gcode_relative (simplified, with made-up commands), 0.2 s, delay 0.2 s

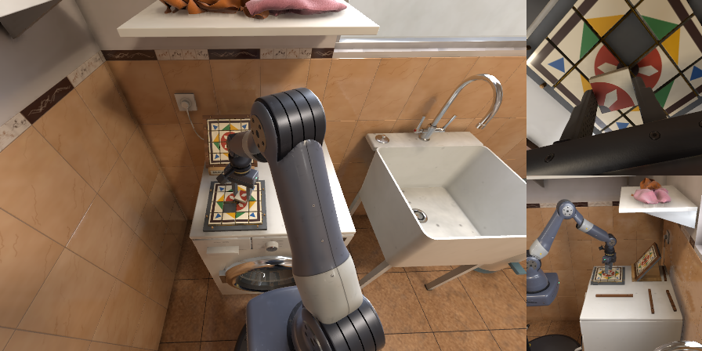R 506 170 66, -9 5 -99, 49 87 -1, 44. Base. Camera 19 146 711, 66 -7 -75, -11 -99 0

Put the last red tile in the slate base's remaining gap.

G91 G1 X-4.5 Y8.6 Z-8.8 A0.1 B-0.1 C4.5 S39.2
